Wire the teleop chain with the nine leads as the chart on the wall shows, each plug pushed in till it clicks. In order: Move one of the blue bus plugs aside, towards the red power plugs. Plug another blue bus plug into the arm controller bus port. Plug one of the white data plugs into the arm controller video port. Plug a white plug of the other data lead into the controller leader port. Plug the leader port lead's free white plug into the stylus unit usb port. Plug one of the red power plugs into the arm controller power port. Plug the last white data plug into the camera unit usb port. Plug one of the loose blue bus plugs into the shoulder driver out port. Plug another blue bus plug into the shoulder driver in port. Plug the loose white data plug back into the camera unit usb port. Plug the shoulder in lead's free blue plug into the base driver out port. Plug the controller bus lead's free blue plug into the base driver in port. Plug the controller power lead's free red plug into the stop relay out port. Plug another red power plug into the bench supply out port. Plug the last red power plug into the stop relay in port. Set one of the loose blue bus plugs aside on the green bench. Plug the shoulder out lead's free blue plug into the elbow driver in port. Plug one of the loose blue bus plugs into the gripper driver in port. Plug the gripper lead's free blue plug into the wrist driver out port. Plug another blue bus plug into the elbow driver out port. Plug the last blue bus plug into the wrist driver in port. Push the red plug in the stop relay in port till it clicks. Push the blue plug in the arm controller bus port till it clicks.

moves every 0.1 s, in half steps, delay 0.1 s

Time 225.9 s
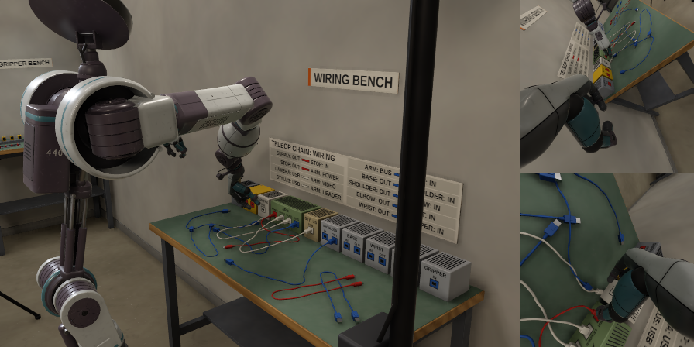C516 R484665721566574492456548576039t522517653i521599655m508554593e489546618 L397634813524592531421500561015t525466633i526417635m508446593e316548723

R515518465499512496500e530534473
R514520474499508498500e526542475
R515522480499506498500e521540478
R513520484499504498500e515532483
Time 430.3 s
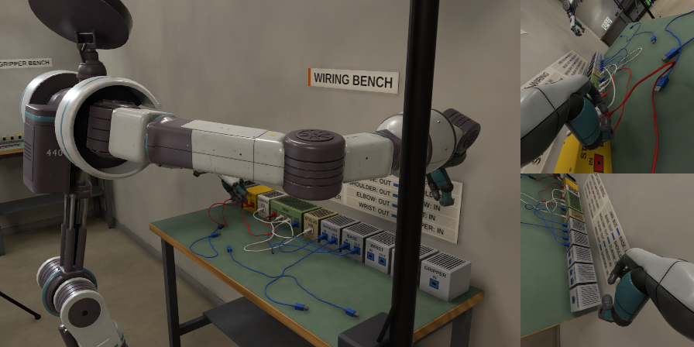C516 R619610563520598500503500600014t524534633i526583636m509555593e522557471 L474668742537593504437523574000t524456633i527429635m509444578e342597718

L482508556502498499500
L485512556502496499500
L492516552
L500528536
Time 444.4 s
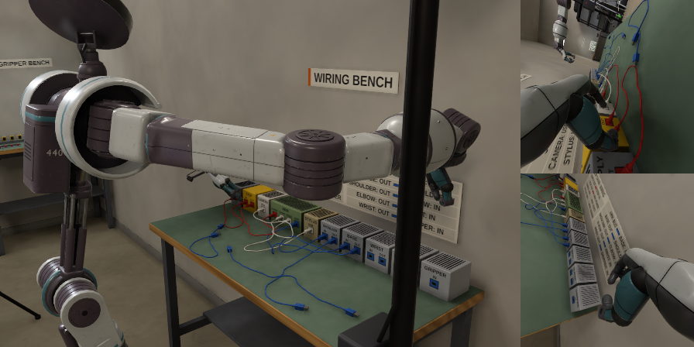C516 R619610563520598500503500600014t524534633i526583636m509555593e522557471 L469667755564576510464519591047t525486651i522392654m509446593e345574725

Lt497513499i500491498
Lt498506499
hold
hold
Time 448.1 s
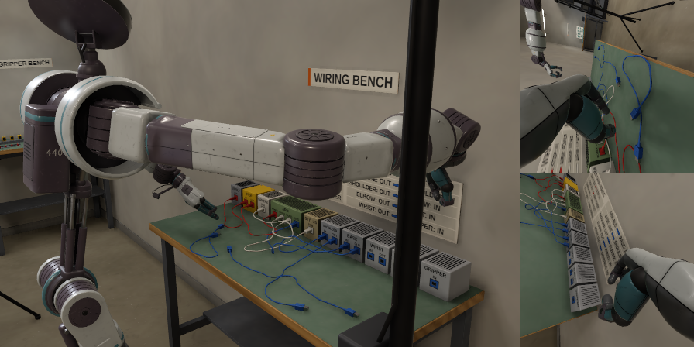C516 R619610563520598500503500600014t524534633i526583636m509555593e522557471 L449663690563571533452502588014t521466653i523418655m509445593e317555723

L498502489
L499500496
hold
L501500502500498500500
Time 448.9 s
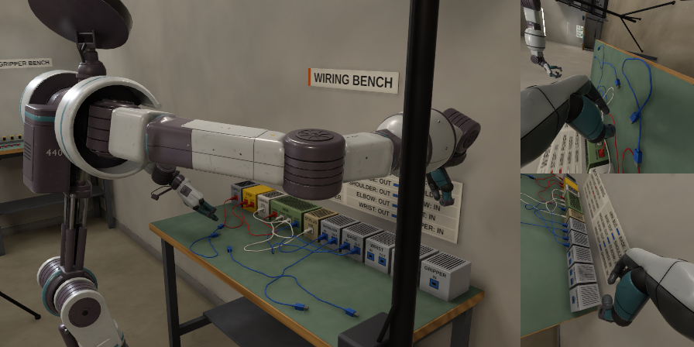C516 R619610563520598500503500600014t524534633i526583636m509555593e522557471 L448663688562571533451502587014t521466653i523418655m509445593e318555723

L500536500
L498548501502500499500
L499546503
L498540501
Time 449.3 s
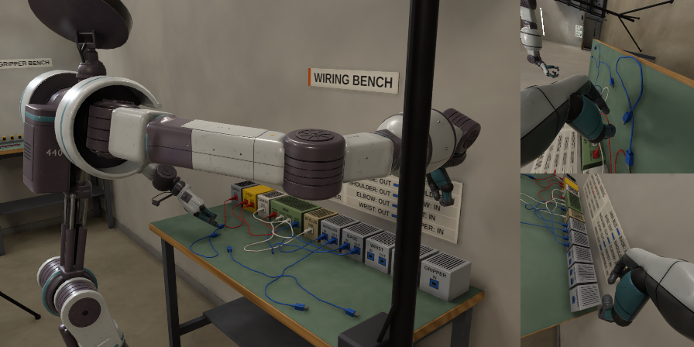C516 R619610563520598500503500600014t524534633i526583636m509555593e522557471 L448671688562571534451502587014t521466653i523418655m509445593e318561723

L500530500
L499518498
L500506500
hold
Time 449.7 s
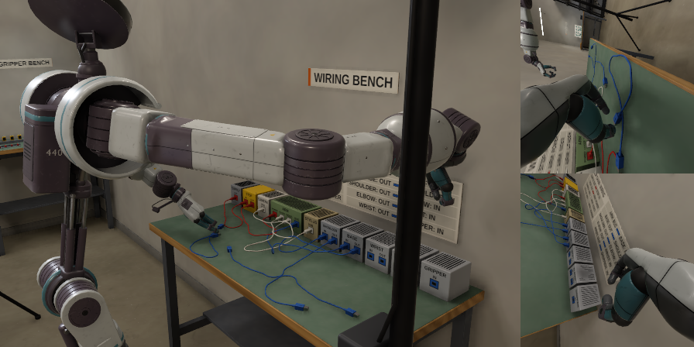C516 R619609563520598500503500600014t524534633i526583636m509555593e522557471 L448676688563570534451502587014t521466653i523418655m509445593e317567722

hold
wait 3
L500502500
hold
hold
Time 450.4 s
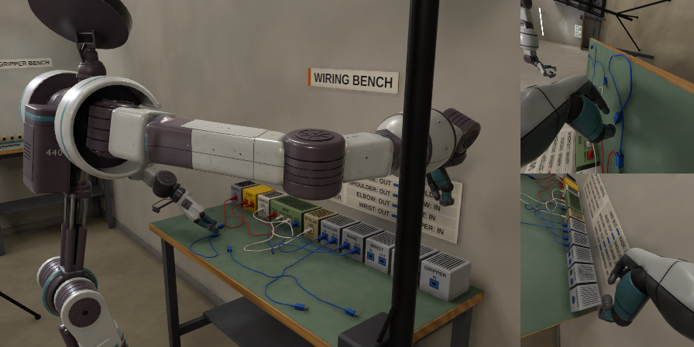C516 R619610563520598500503500600014t524534633i526583636m509555593e522557471 L448676688563570534451502587014t521466653i523418655m509445593e317568722

hold
L503504498i500499500
L508512497t500496499i500503499m500500499
L508518497499502503500t500499500i499500500m500501500
L506518498t500499500
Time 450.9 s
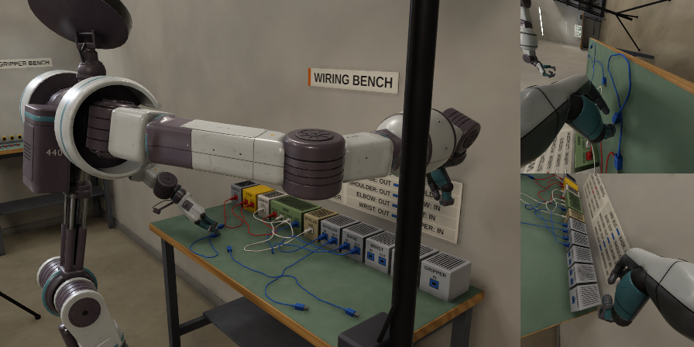C516 R619610563520598500503500600014t524534633i526583636m509555593e522557471 L449678688562570534451502587012t521465653i523419654m509445593e318569722

L503516498t500496499i500503499m500500498
L500516500t501491498i501508498m500501496
L498512501t501491498i501509498
L500506500m500500496
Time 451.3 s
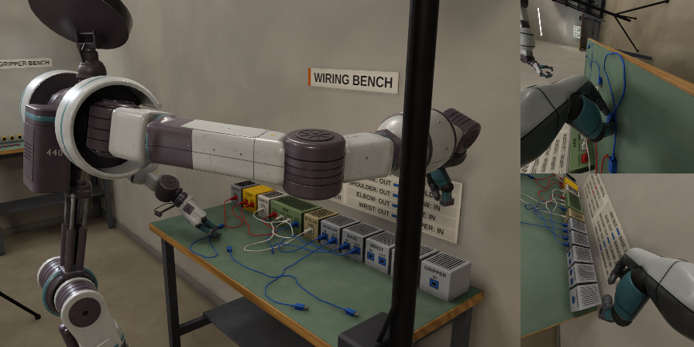C516 R619610563520598500503500600014t524534633i526583636m509555593e522557471 L450681688562571533452501588004t522459652i524424653m509446590e320571722

Lt499504501i499495501m500499503
L500504500t500500501i500499501m500499502
L500504500t500495499i500503499m500499498
Lt501493498i501505499m500500496
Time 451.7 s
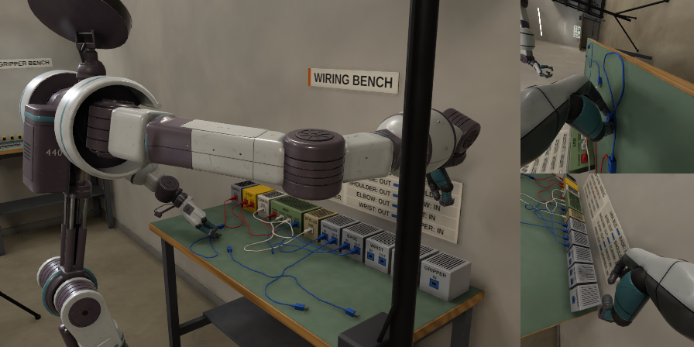C516 R619610563520598500503500600014t524534633i526583636m509555593e522557471 L450681688562571533452502588004t521460652i524425653m509446591e320572721

Lt500496499i500503500m500500496
Lt500499500i500501500m500500496
Lt500501501i500499501m500500496
L499502503t500497500i500502500
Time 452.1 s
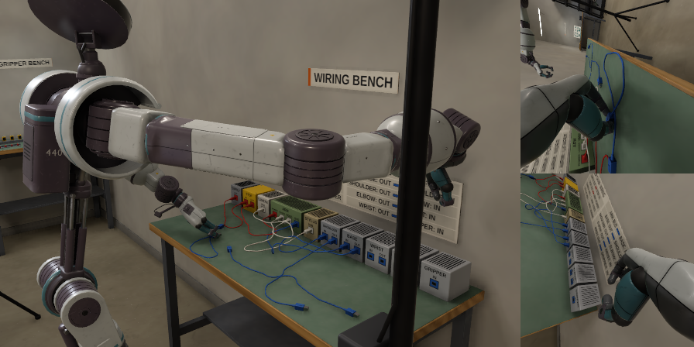C516 R619610563520598500503500600014t524534633i526583636m509555593e522557471 L450681687562571533452502588003t521459652i524425654m509445585e319572721

L497500507t501491498i501507498m500500498
L497500507t502488497i502511497m500499497
L499500506t501491497i501509497
Lt501493498i501507498m500499497
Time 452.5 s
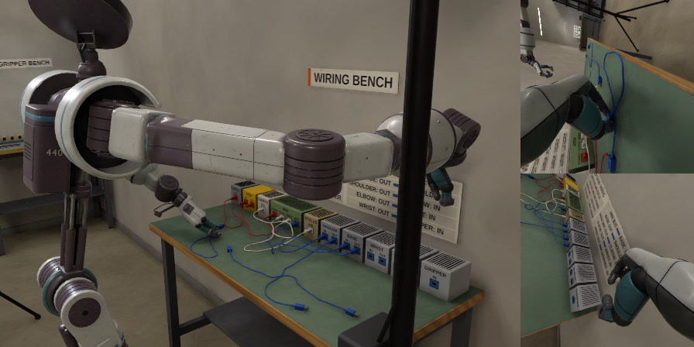C516 R619610563520598500503500600014t524534633i526583636m509555593e522557471 L449681688562571533452502588001t521457652i524426654m509445581e319572721

hold
hold
Lm500500499
L499496498t501492498
L499492498i501508498
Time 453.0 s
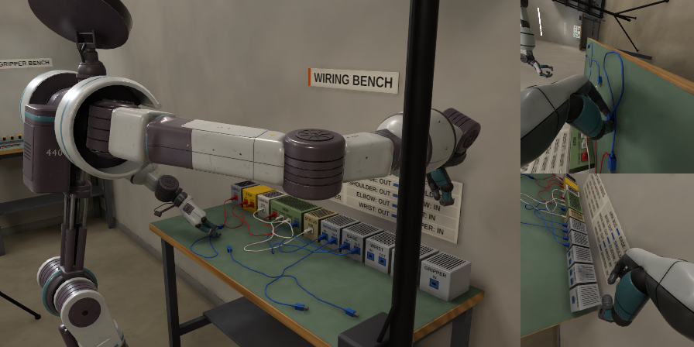C516 R619610563520598500503500600014t524534633i526583636m509555593e522557471 L449681689562571533452501588002t521457652i524426654m509444579e319572721

L500486500
L501480502t501491498
L500476500i501509497
L500472500t501490497
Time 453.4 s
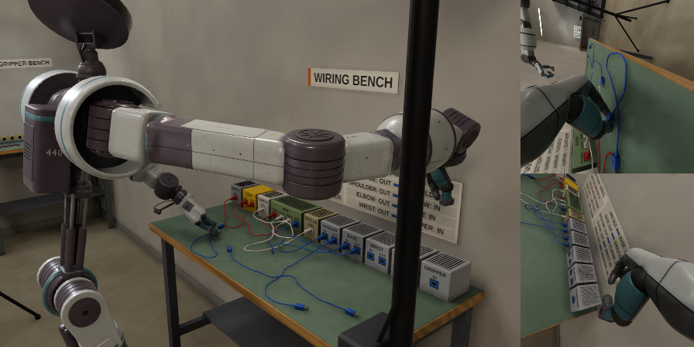C516 R619610563520598500503500600014t524534633i526583636m509555593e522557471 L449678689562571533452501588002t521457653i524426654m509444579e319569722

L500476500i501510497
L500480500t501489497
L500488500
Li502511497
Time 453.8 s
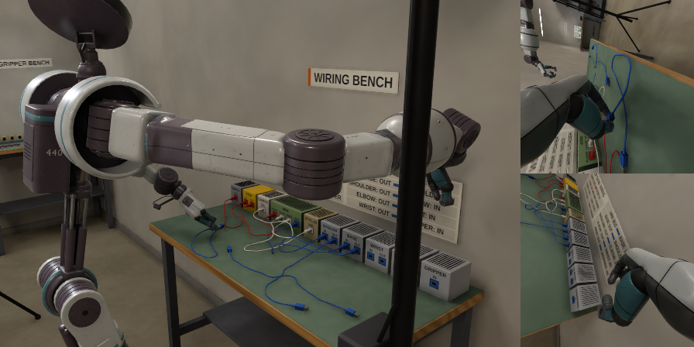C516 R619610563520598500503500600014t524534633i526583636m509555593e522557471 L449673688562571533452501588002t521457652i524426654m509444579e319564723

hold
Lt502488496i502512496
hold
hold
L486500505500490500500
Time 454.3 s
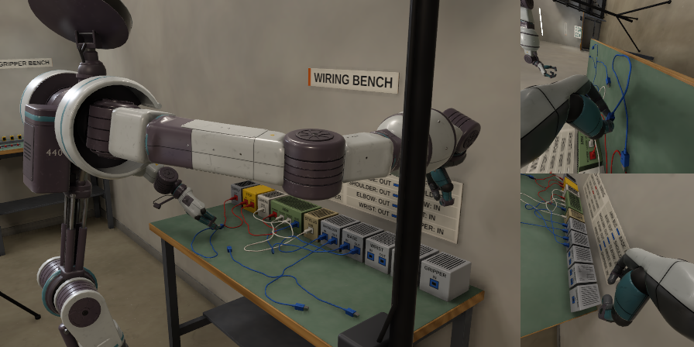C516 R619610563520598500503500600014t524534633i526583636m509555593e522557471 L449673688562571533452501588001t521457652i524426654m509444579e319563723

L471500510500476500500
L461498510500460500500
L460498508502450499500e474502494
L458500506502442499500e469530487
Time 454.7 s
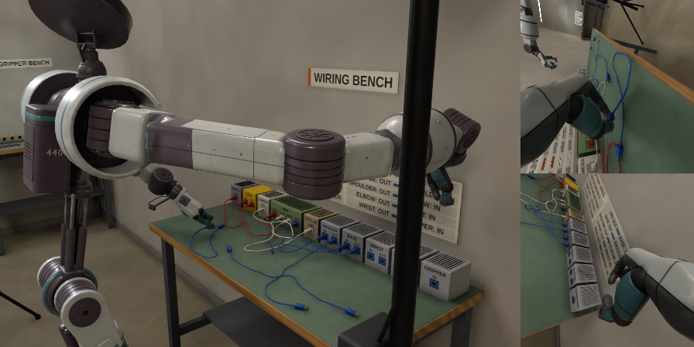C516 R619610564520598500503500600014t524534633i526583636m509555593e522557471 L444673690556571542439502579001t521457652i524426654m509444579e317560723

L457504505501438502500e478540489
L460502505503436501500
L463504506502436499500
L464508507502436499500
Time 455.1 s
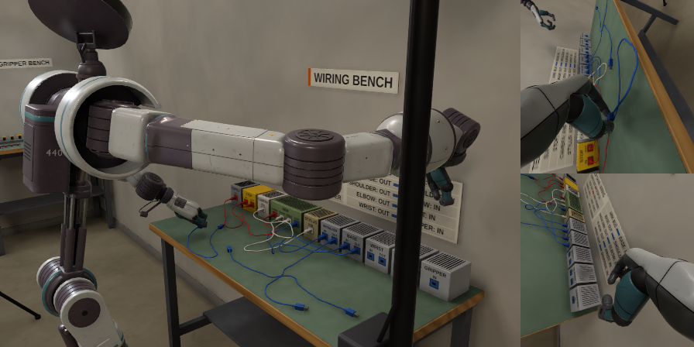C516 R619609563520598500503500600014t524534633i526583636m509555593e522557471 L435673692534571561412502548001t521457652i524426654m509444579e314566721

L467512508503438501500e552544506
L476512511503442501500e565542507
L490514517503448501500
L506512520503462501500
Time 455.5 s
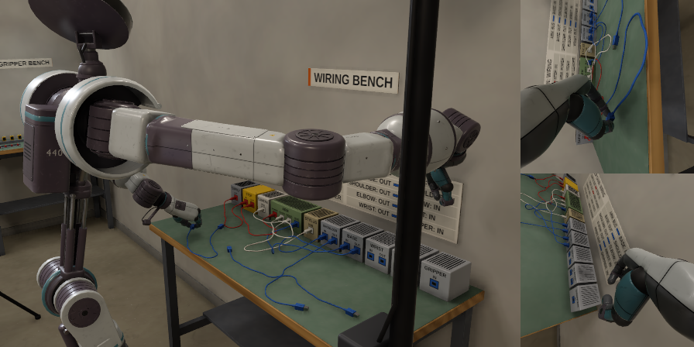C516 R619610563520598500503500600014t524534633i526583636m509555593e522557471 L427675695506571570400502507001t521457652i524426654m509444579e322574722

L517510518503478501500
L517506510503490501500
hold
hold
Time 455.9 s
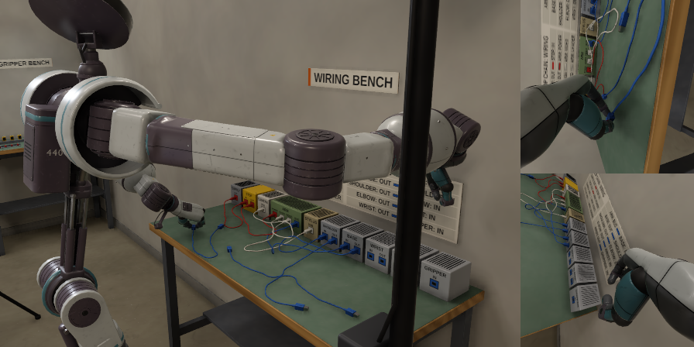C516 R619610563520598500503500600014t524534633i526583636m509555593e522557471 L429677698493570571401502488001t521457652i524426654m509444579e330579722

hold
L500504500
L500510500
L500514500
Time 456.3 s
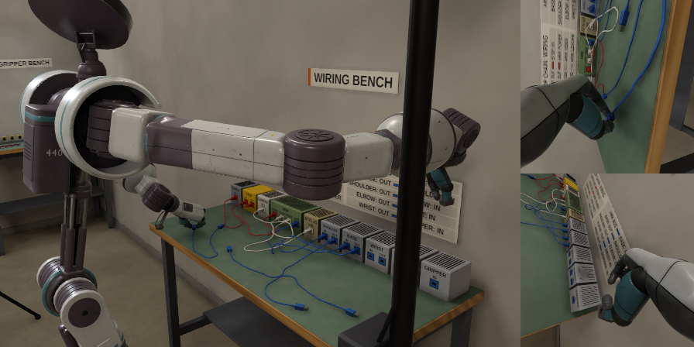C516 R619609563520598500503500600014t524534633i526583636m509555593e522557471 L429677698493570571401502488001t521457652i524426654m509444579e331580722

L499516498498500501500
L499514498
hold
L500504500
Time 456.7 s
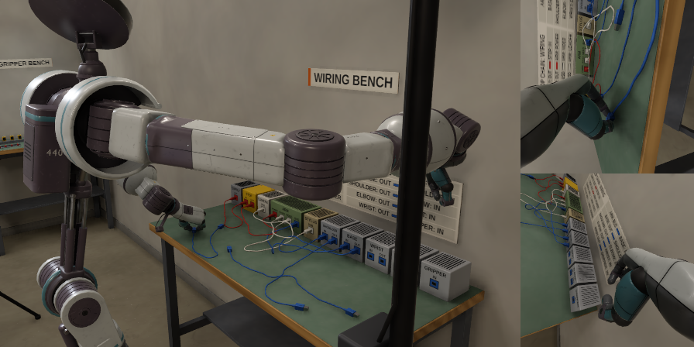C516 R619610563520598500503500600014t524534633i526583636m509555593e522557471 L429680698492571570401501488001t521457652i524426654m509444579e332581722

hold
hold
hold
Lt502491498i501509498
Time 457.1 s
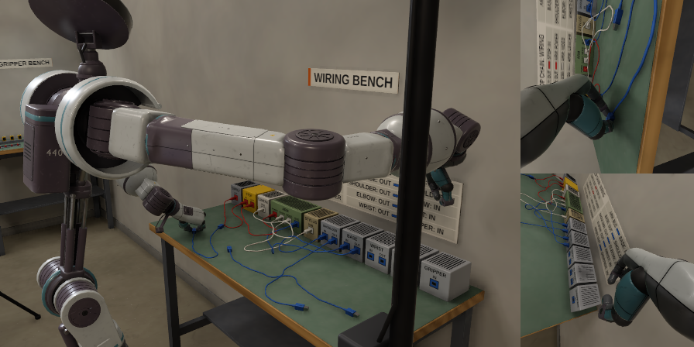C516 R619610563520598500503500600014t524534633i526583636m509555593e522557471 L429681698492571570401501488001t521457652i524426654m509444579e332581722

Lt501497499i501503499
Lt500501500i500500499
Li500499500
hold
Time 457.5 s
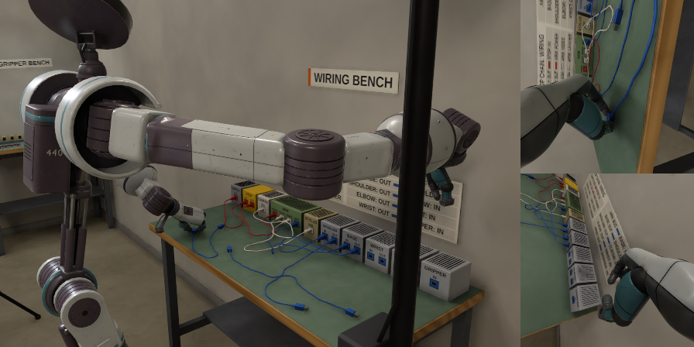C516 R619610563520598500503500600014t524534633i526583636m509555593e522557471 L429681698492571570401501488004t521458653i524425654m509444578e332581722

Lt500501500i500499500
Lt500503500i500498500
Lt500507500i499494500m500502503
Lm500500507
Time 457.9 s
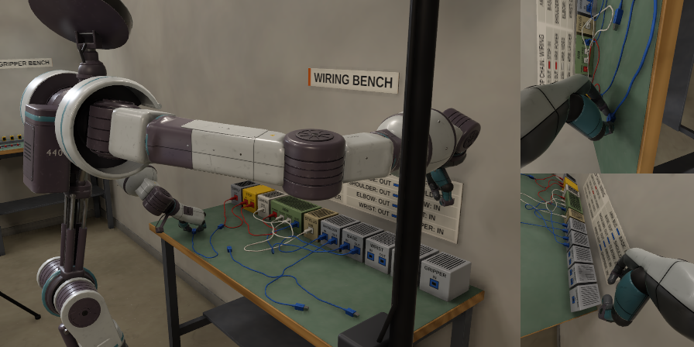C516 R619610563520598500503500600014t524534633i526583636m509555593e522557471 L429681698492571570401501488007t521460653i524422654m509444579e332581722

Li499497500m500500507
Lm500501505
Lm500502506
L500496500
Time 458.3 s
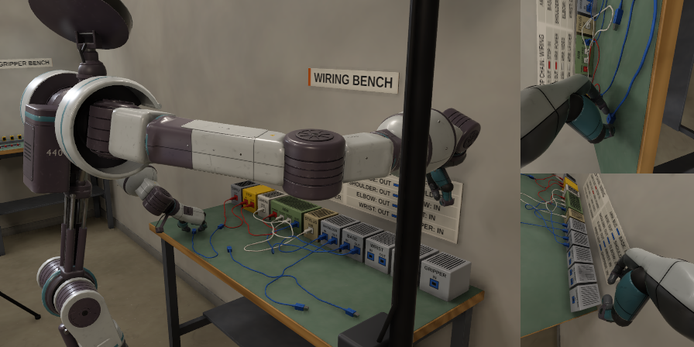C516 R619610563520598500503500600014t524534633i526583636m509555593e522557471 L429681698492571570401501488013t521465653i523418654m509446586e332581722

L500484500m500501504
L501470502m500499502
L501458502499498498500m500499502
L500452500
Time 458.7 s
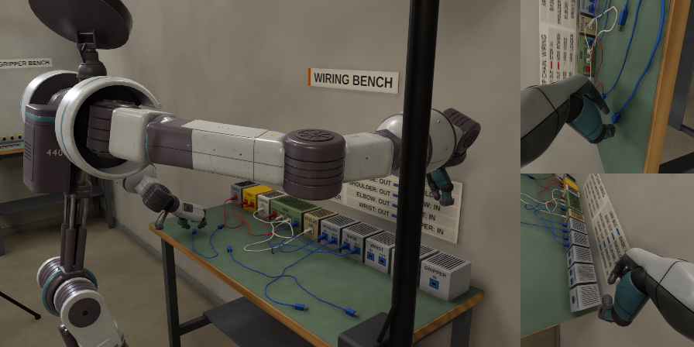C516 R619610563520598500503500600014t524534633i526583636m509555593e522557471 L429677698492571570401501488013t521466653i523418654m509447591e330580722

L500448500e483474504
L500448500e486472505
L501456502e489478502
L500470500e491486501
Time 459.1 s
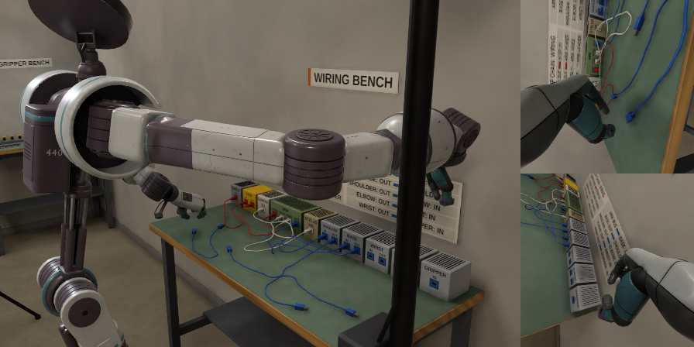C516 R619609563520598500503500600014t524534633i526583636m509555593e522557471 L429666698493571570401502487013t521466653i523418654m509446592e327575723

L500486500e496494501
L500494500e500498500
hold
hold
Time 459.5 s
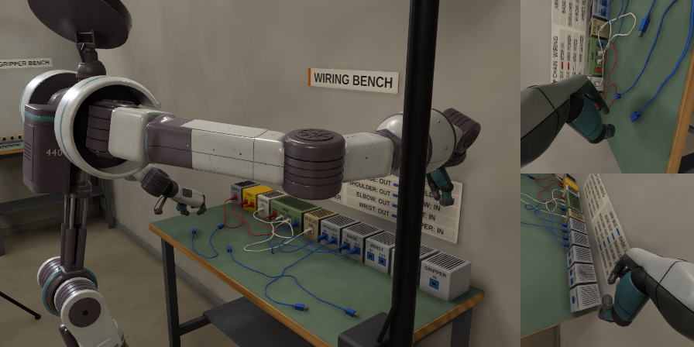C516 R619610563520598500503500600014t524534633i526583636m509555593e522557471 L429663698492571570401502487013t521466653i523418654m509446592e326573723

L515496483
L530492463
L552490438e591534506
L567488421e620542503
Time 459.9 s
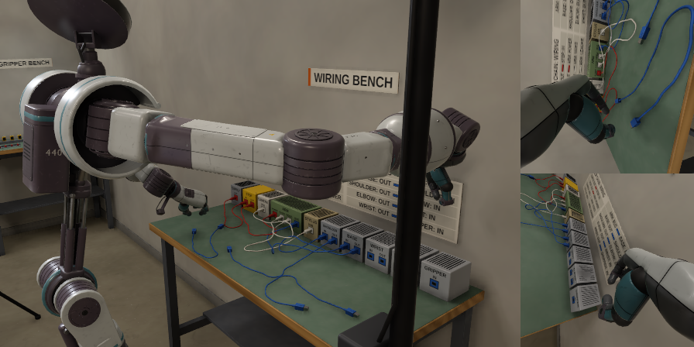C516 R619609563520598500503500600014t524534633i526583636m509555593e522557471 L432662694492571570401502487013t521466653i523418654m509446592e330575723

L579492403e647554492
L587492393501498502500e660562476
L589500389e664566461
L586506391e657566449
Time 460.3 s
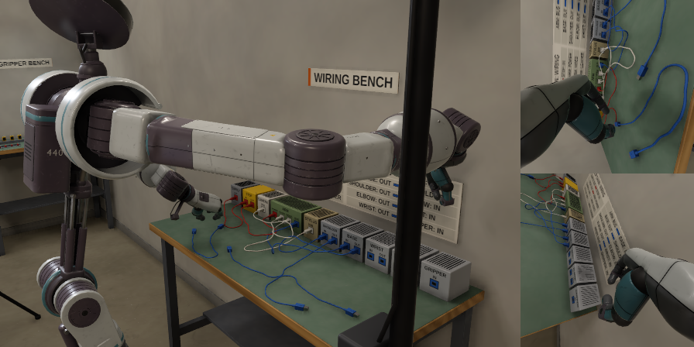C516 R619609564520598500503500600014t524534633i526583636m509555593e522557471 L449661674491571570401502486013t521466653i523418654m509446592e357585722

L575510403502498499500e633558446
L564512420e605546448
L547508444
L529508464
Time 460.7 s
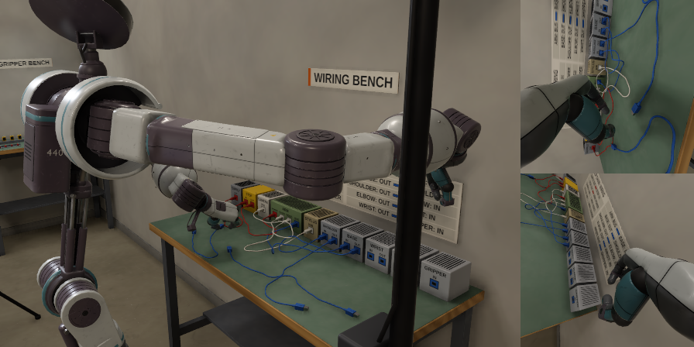C516 R620609563520598500503500600014t524534633i526583636m509555593e522557471 L464662656491571570401502485013t521466653i523418654m509446592e385597712

L512504482
hold
L500500500
hold
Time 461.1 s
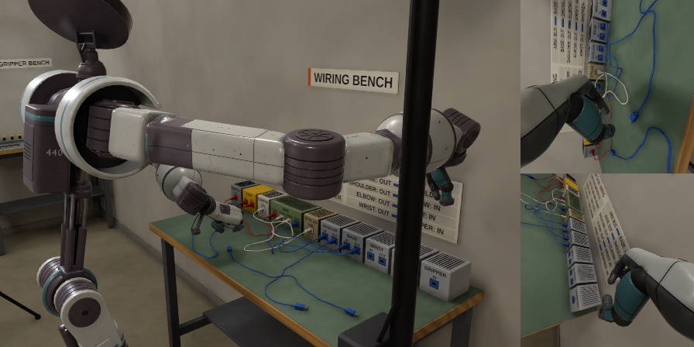C516 R619609563520598500503500600014t524534633i526583636m509555593e522557471 L467663652491571570401502485013t521466653i523418654m509446592e391600709

hold
hold
L502518499501498502500
L502538499501494502500
L502550499e507524486
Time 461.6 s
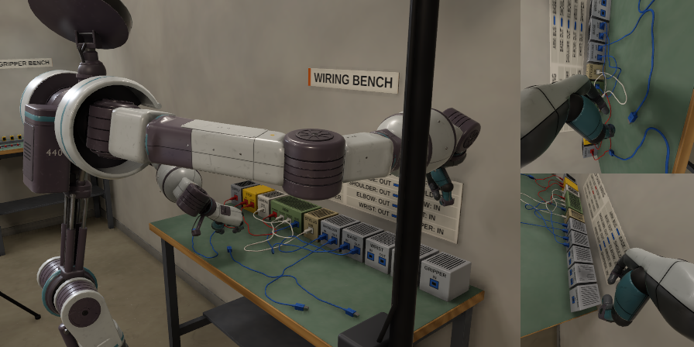C516 R619609563520598500503500600014t524534633i526583636m509555593e522557471 L467665652490570570401502484013t521466653i523418654m509446592e391600708

L502546499500496500500e505520489
L502538499e503516491
L501532497498498501500e499514491
L500518500
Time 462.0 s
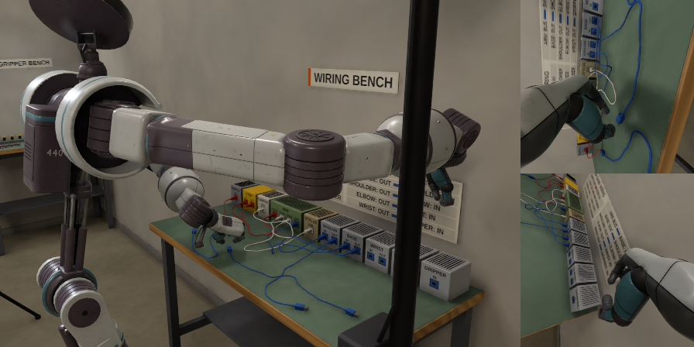C516 R619610563520598500503500600014t524534633i526583636m509555593e522557471 L467674652488570570402501481013t521466653i523418654m509446592e392605705

hold
hold
hold
L501502502
L502508503
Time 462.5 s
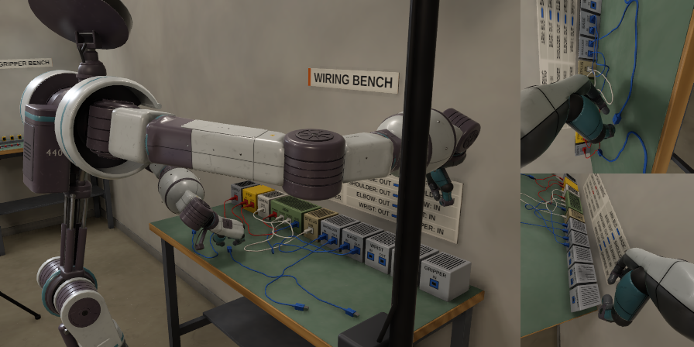C516 R619610563520598500503500600014t524534633i526583636m509555593e522557471 L467676652487571570402501481013t521466653i523418654m509446592e392606705

L502516503501500497500t501496500i501503500m499500499
L502518503t500499501i500501501m499499501
L501516502t501499500i500501500m500499500
L501514502t501494499i501506499m500500498
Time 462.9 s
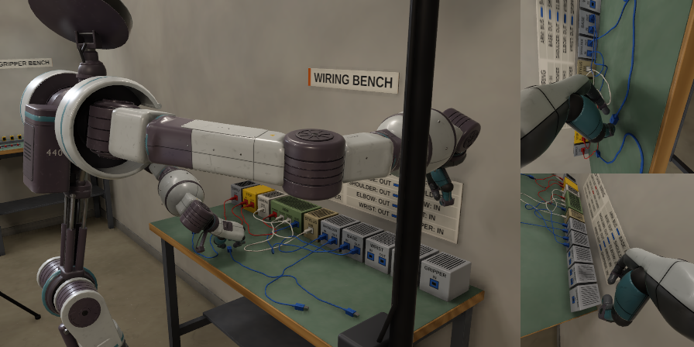C516 R619610563520598500503500600014t524534633i526583636m509555593e522557471 L467679652488571570402502481010t521463653i523420655m508446592e391607704

L500514500t501500500i500501500m500500501
L500510500t500501500m500500501
L500506500
hold
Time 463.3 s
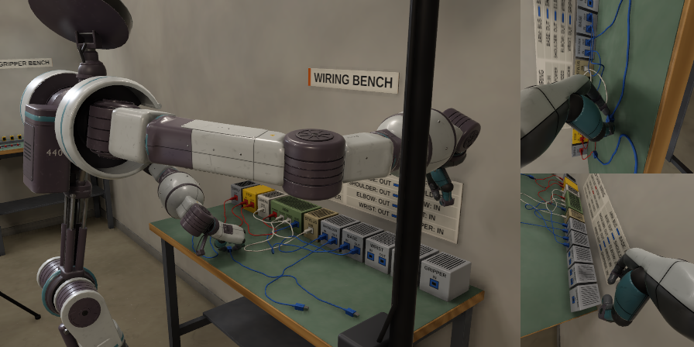C516 R619610563520598500503500600014t524534633i526583636m509555593e522557471 L467681653488570570402502481008t522462653i524421655m508446592e391608704

Li500498500
Lt500501501
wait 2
L500502500t500498500i500502500
L500500500t500494500i500504501
hold
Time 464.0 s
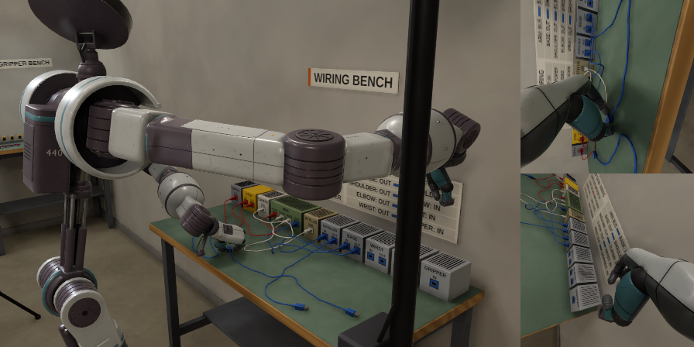C516 R619610563520598500503500600014t524534633i526583636m509555593e522557471 L467681652488570570402502481009t521463653i523421655m509446593e391608704

Lt500495500i501506500
Lt500495500i501508499
Lt500500499i501507499
Lt500495498i501508498m500500499
